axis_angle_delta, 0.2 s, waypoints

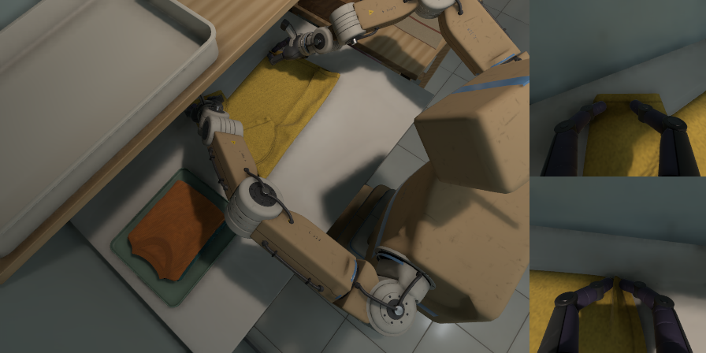R 676 -176 12, 77 7 -64, 9 -100 0, 7, tips 0 -14 142, 0 9 141. L 727 105 17, 69 -33 -65, -43 -90 0, 34, tips 0 26 146, 0 -25 147. Base. Camera 194 380 826, 27 -24 -93, -78 -63 -6

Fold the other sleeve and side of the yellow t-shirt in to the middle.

right position: 0.0 -0.1 -0.2; rotation: 0.04 0.76 0.65 0.7; gripper: 0.0; thumb: 0.0 1.7 -0.7; index: 0.0 -2.2 -1.1
left position: 0.0 0.0 0.1; rotation: 0.28 -0.91 -0.31 0.8; gripper: 3.4; thumb: 0.0 0.0 0.0; index: 0.0 0.0 0.0
base: 0.0 0.0 0.0
